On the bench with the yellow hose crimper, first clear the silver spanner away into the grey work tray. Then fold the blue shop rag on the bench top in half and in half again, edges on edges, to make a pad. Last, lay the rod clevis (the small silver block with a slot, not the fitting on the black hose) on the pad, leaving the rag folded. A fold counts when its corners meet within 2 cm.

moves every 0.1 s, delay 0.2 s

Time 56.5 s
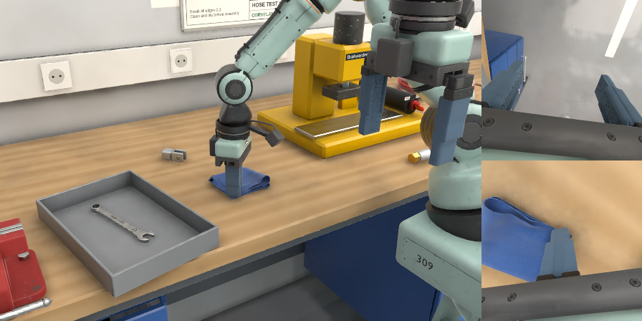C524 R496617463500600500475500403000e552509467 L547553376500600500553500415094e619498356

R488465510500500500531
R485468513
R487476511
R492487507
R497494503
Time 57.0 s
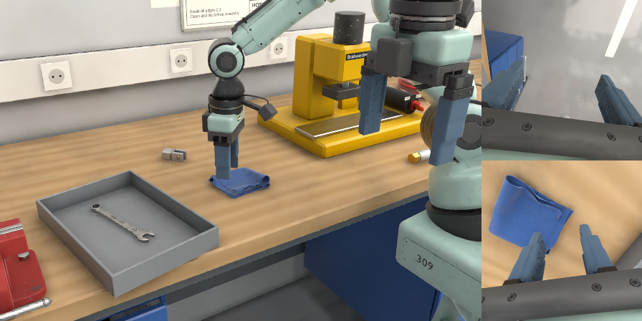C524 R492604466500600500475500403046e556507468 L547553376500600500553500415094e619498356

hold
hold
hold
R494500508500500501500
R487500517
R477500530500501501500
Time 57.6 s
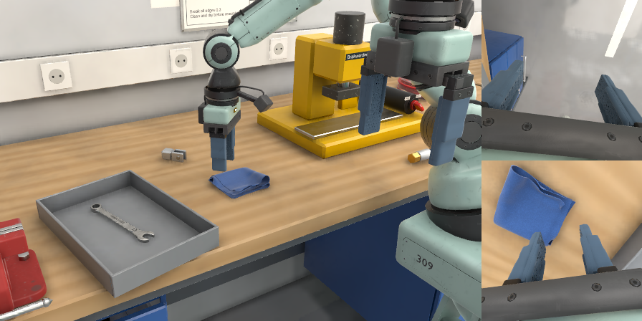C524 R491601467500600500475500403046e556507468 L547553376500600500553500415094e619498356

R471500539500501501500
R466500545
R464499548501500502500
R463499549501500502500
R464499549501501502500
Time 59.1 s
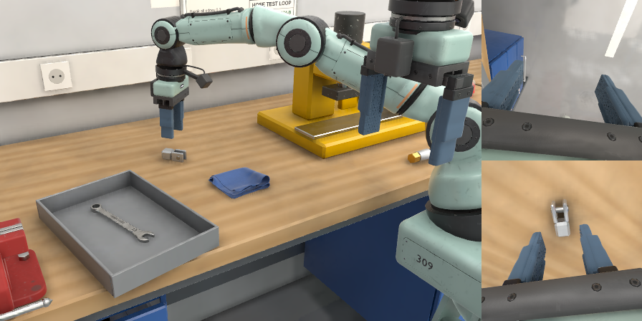C524 R458601509496600501474500403046e530541479 L547553376500600500553500415094e619498356

R499521500500506500500
R499530500500506500500
R500530501500504500500
R500527501500502500500
R500523500
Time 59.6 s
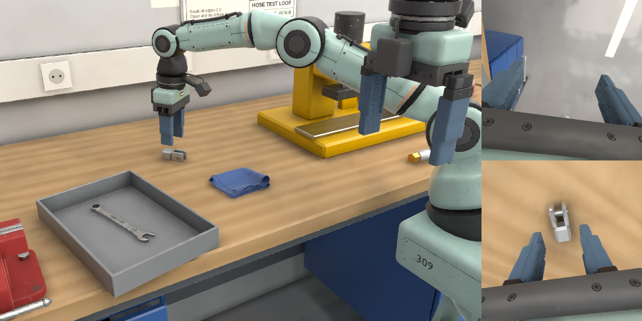C524 R458607509495600501469500405046e530542479 L547553376500600500553500415094e619498356

R500515499
hold
hold
R500499500500500500460
R500499500500500500460
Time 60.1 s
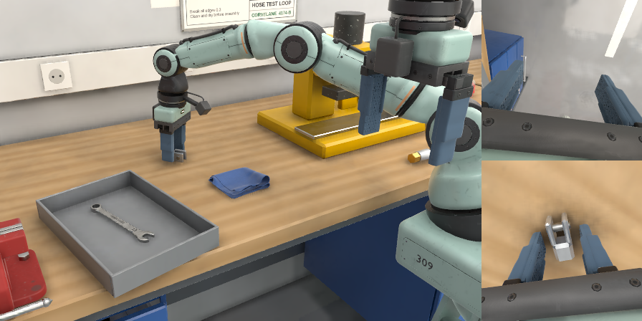C524 R458616509495600502467500406046e529544480 L547553376500600500553500415094e619498356

R500500500500500500468
hold
R500499500
R500493500
R500485500
R499474500
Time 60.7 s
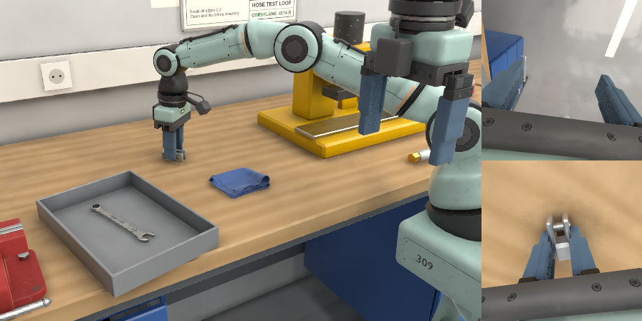C524 R458616509495600502467500406023e529544480 L547553376500600500553500415094e619498356

R500468500
R500470500
R500477500
R500487500
hold
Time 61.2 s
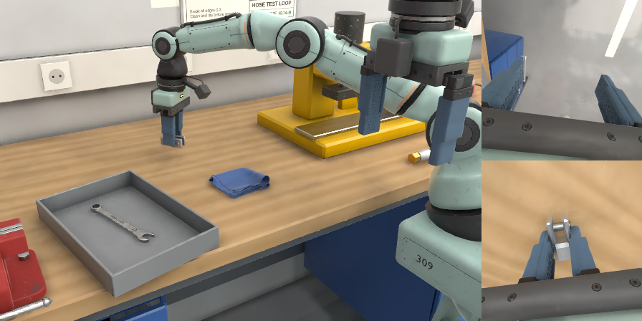C524 R458605509495600502467500406023e530541479 L547553376500600500553500415094e619498356

hold
hold
R503500497500497500500
R506500494500492500500
R510499489500487500500
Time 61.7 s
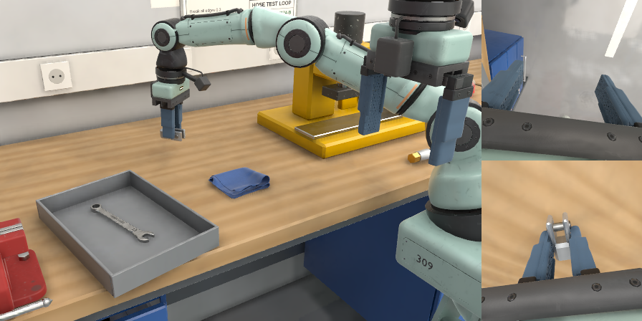C524 R458602509495600502467500406023e530541479 L547553376500600500553500415094e619498356

R514499485500482500500
R517500482500480500500
R518500482500478500500
R518500482500478500500
R518500482500478500500
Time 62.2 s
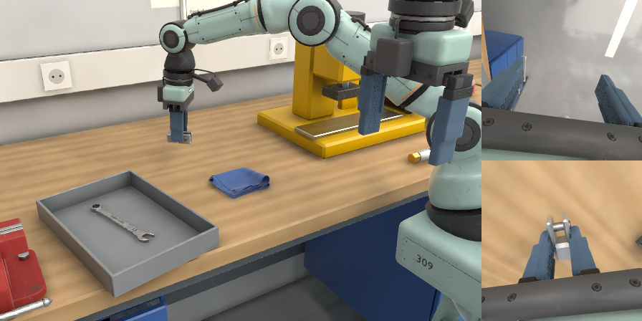C524 R463602504495600501488500401023e535531478 L547553376500600500553500415094e619498356

R518500482500478500500
R518500481500478500500
R519500482500478500500
R518500482500478500500
R518500482500478500500
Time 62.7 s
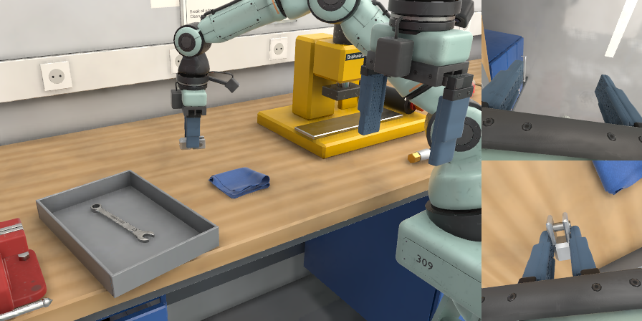C524 R472602495495600499527500404023e543521476 L547553376500600500553500415094e619498356

R518500482500478500500
R518500482500478499500
R518500482500479499500
R518500482500479499500
R518500482499478500500
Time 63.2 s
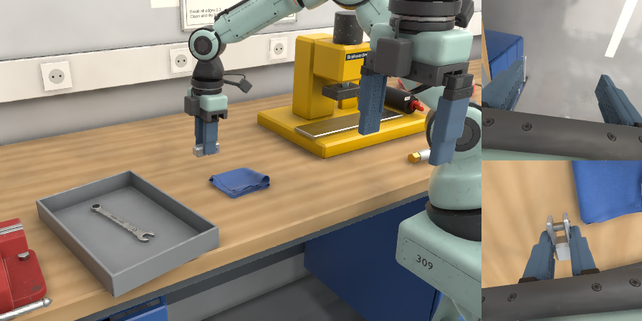C524 R481603487496600497558500419023e550514475 L547553376500600500553500415094e619498356

R518500482499478500500
R518500482500478500500
R518500482500478500500
R518500482500478500500
R518500482500478500500
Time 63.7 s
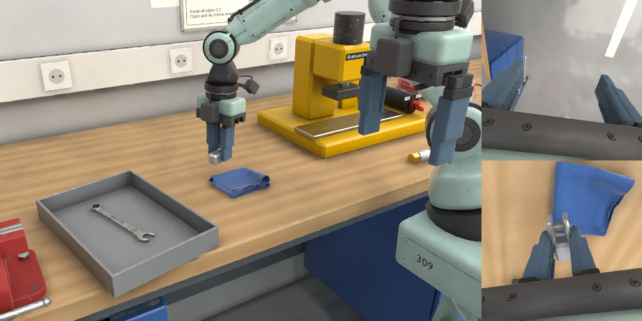C524 R489603479497600496583500444023e556509473 L547553376500600500553500415094e619498356

R518502482500479500500
R516510484500482500500
R512518488500485500500
R507522493
R503522497
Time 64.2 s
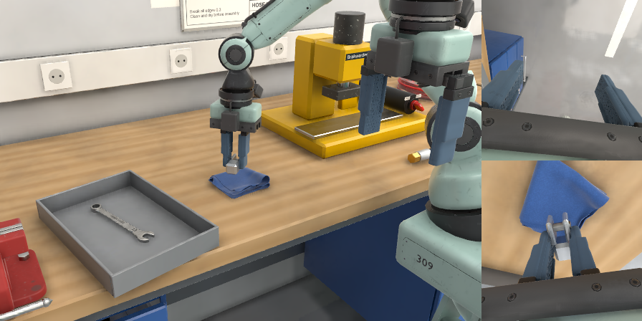C524 R497605471498600495596500473023e561505471 L547553376500600500553500415094e619498356

R500519500
R500516500500500500511
R500509500
hold
hold
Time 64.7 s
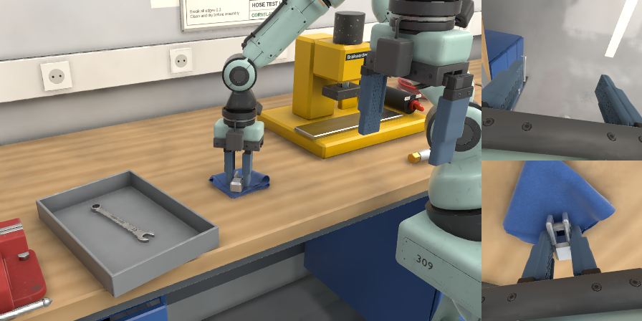C524 R498614470499600495598500479035e557508472 L547553376500600500553500415094e619498356

hold
hold
hold
R500492500
R500483500500500500540
R499471499500500500540
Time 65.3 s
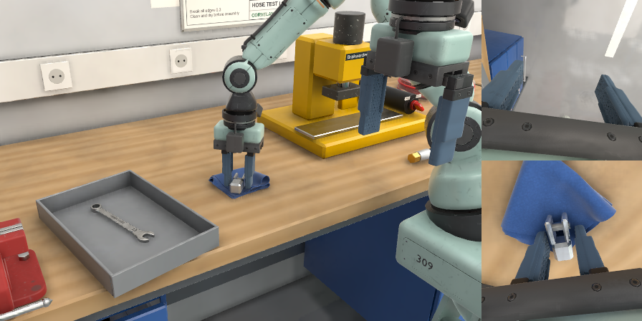C524 R498614470499600495598500479034e557508472 L547553376500600500553500415094e619498356

R499464498500500500525
R498457494
R497453491
R496453488
R495456489
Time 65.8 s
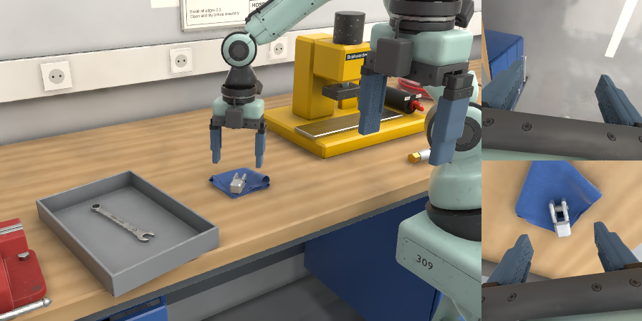C524 R498599468499600495598500479080e563504470 L547553376500600500553500415094e619498356

R496465490
R497475493
R498487496
hold
hold
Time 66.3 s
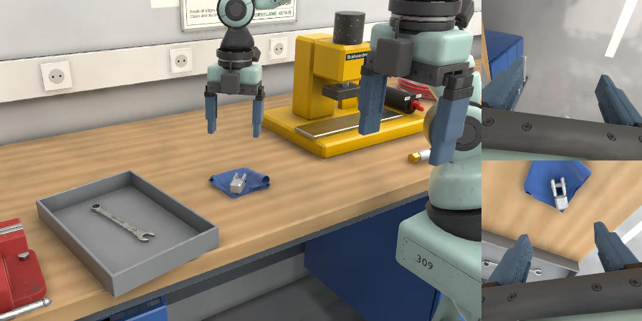C524 R496583464499600495598500479080e568501468 L547553376500600500553500415094e619498356

hold
hold
hold
hold
hold
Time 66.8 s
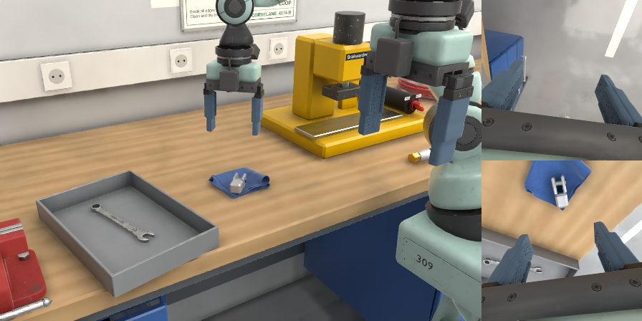C524 R496582464499600495598500479080e568501468 L547553376500600500553500415094e619498356

hold
hold
hold
hold
hold
